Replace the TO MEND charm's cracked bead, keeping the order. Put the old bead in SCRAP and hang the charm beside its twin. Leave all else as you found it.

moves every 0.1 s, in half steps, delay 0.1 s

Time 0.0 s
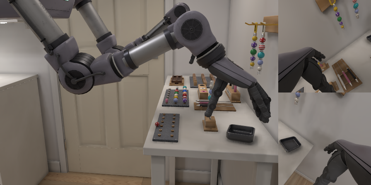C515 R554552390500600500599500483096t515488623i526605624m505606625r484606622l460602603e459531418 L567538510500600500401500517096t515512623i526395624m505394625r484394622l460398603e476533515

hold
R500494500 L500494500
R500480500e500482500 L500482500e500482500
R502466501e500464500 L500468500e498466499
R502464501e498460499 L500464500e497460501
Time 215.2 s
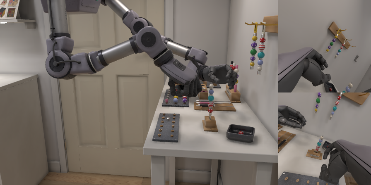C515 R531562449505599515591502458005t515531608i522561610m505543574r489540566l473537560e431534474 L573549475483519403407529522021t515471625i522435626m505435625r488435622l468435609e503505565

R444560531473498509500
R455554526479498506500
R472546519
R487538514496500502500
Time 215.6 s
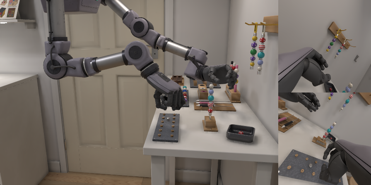C515 R522574454500600501591500459005t515531608i522561610m505543574r489540566l473537560e423536489 L573550475483519403407529522021t515471625i522435626m505435625r488435622l468435609e503505565

R496522505
hold
R500500500
hold
R501502502
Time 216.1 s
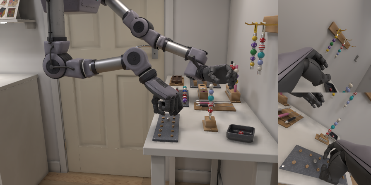C515 R521577455500600500591500459005t515531608i522561610m505543574r489540566l473537560e422536491 L573550475483519403407529522021t515471625i522435626m505435625r488435622l468435609e503505565

R506512512
R512522523
R510524524
R504520516
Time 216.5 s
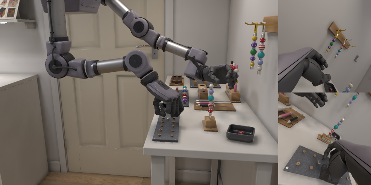C515 R523580459500600500591500459005t515531608i522561610m505543574r489540566l473537560e424536495 L573550475483519403407529522021t515471625i522435626m505435625r488435622l468435609e503505565

R502514508
R500510504
hold
R500502500
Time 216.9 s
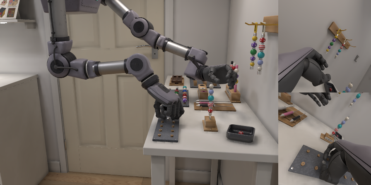C515 R523583460500600500591500459005t515531608i522561610m505543574r489540566l473537560e424535496 L573550475483519403407529522021t515471625i522435626m505435625r488435622l468435609e503505565

Rt500501500i500498500
Rt500504500i499495500
hold
Rt500504500i499495500
Rt501500499i500499499
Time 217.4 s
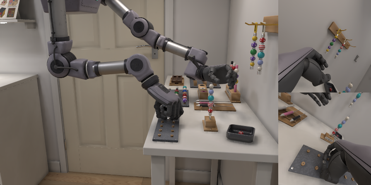C515 R523583460500600500591500459001t515534609i522557610m505543574r489540566l473537560e425535496 L573550475483519403407529522021t515471625i522435626m505435625r488435622l468435609e503505565

Rt501502498i500497498m500500498r500500498l500500498
Rm500500497r500500497
Rt501504499i500496499m500500497r500500497l500500497
Rm500500497r500500497
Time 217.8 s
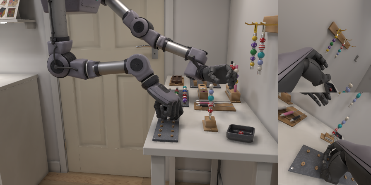C515 R523583460500600500591500459001t515534608i522556610m505543571r489540563l473537557e425535496 L573550475483519403407529522021t515471625i522435626m505435625r488435622l468435609e503505565

Rm500500497r500500497l500500498
Ri500497498m500500497l500501498
R500498500m500500497r500501498
R500488500
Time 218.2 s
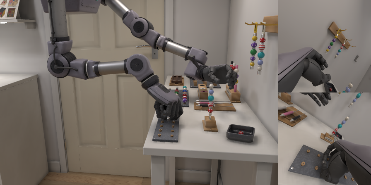C515 R523583460500600500591500459000t515534608i522556610m505543568r489540561l473538555e425535496 L573550475483519403407529522021t515471625i522435626m505435625r488435622l468435609e503505565

R500476500t500503499m500501499r500501499l500501499
R505462497499496498500
R514452493500490500500
R527442486500480500500
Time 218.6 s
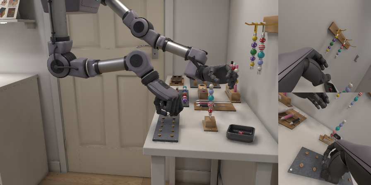C515 R524577460500600500592500460001t515534608i522556610m505544566r488541559l473539554e426536495 L573550475483519403407529522021t515471625i522435626m505435625r488435622l468435609e503505565

R536434479500472500500
R542430476500466500500
R542428476500464500500
R544424477500464500500
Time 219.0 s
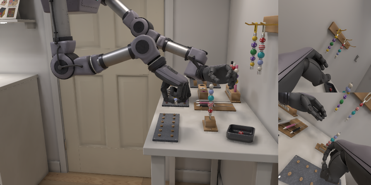C515 R531563455500600500598500481001t515534608i522556610m505544566r488541559l473539554e435535482 L573550475483519403407529522021t515471625i522435626m505435625r488435622l468435609e503506565

R544426477501464502500
R547430478503464501500
R548436480502466499500
R554458488502476499500
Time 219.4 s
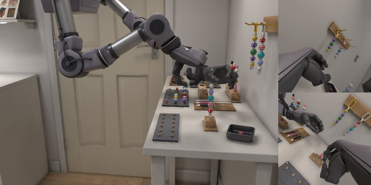C515 R541547451500600500600500508001t515534608i522556610m505544566r488541559l473539554e448530466 L573549475483519403407529522021t515471625i522435626m505435625r488435622l468435609e503506565

R562480498500486500500
R558498504500494500500
R547506505
R533512503
